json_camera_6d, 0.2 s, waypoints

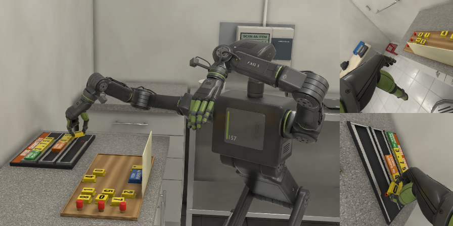R -376 78 1957, -1 88 47, -89 21 -41, 18, tips 15 23 124, 15 69 125, 6 45 63, -10 42 56, -22 42 51. L 100 25 1534, -3 96 27, 55 -21 81, 96, tips 15 12 123, 21 -106 124, 4 -106 125, -13 -107 122, -28 -104 102. Base. Camera 671, 3 -96 -27
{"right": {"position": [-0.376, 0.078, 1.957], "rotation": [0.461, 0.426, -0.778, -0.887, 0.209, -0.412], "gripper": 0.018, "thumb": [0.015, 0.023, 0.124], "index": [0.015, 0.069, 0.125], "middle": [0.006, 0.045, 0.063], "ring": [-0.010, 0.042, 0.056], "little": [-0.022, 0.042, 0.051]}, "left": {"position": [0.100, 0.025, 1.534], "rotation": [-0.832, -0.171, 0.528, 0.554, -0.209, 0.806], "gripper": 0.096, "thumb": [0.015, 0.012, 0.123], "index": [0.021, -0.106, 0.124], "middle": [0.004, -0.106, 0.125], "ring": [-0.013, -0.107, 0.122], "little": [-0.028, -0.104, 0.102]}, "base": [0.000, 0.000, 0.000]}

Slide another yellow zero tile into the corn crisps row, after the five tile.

{"right": {"position": [-0.417, 0.061, 2.031], "rotation": [-0.017, 0.456, -0.890, -0.993, 0.098, 0.069], "gripper": 0.003, "thumb": [0.016, 0.039, 0.120], "index": [0.017, 0.052, 0.120], "middle": [0.006, 0.045, 0.062], "ring": [-0.010, 0.041, 0.057], "little": [-0.021, 0.042, 0.051]}, "left": {"position": [0.099, 0.026, 1.534], "rotation": [-0.832, -0.171, 0.528, 0.554, -0.209, 0.806], "gripper": 0.096, "thumb": [0.015, 0.012, 0.123], "index": [0.021, -0.106, 0.124], "middle": [0.004, -0.106, 0.125], "ring": [-0.013, -0.107, 0.122], "little": [-0.028, -0.104, 0.102]}, "base": [0.000, -0.001, 0.000]}
